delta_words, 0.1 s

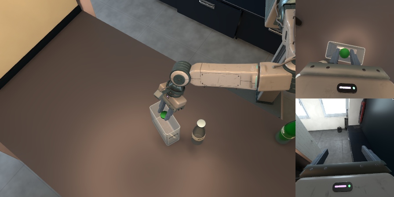R 376 679 1633, -71 41 58, 62 -4 79, 110. L -19 987 418, -32 89 -33, -58 9 81, 33. Camera 2237, -8 89 44, 100 8 0

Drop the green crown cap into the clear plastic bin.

R near 1 tipaway 0 L down 38 near 4 tipaway 0 open 27
